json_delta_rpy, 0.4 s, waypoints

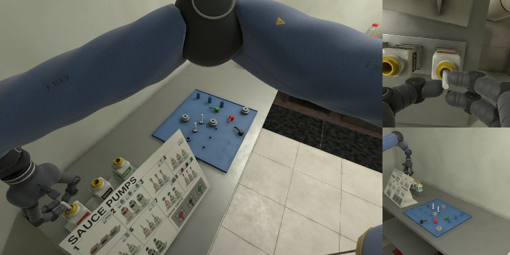R 909 191 168, -1 1 -100, -5 100 1, 3, tips 0 -15 159, 15 11 160, -15 10 160. Base. Camera 479 161 729, 35 -58 -74, -85 -52 1

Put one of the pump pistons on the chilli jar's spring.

{"arm": {"position": {"x": 0.2, "y": 0.6, "z": -2.8}, "rotation": {"roll": 0.2, "pitch": 0.1, "yaw": 0.0}, "grip": 0.01, "thumb": {"thumb_x": 0.0, "thumb_y": 0.5, "thumb_z": -0.1}, "index": {"index_x": 0.0, "index_y": -0.2, "index_z": -1.0}, "middle": {"middle_x": 0.0, "middle_y": 0.3, "middle_z": 0.0}}}
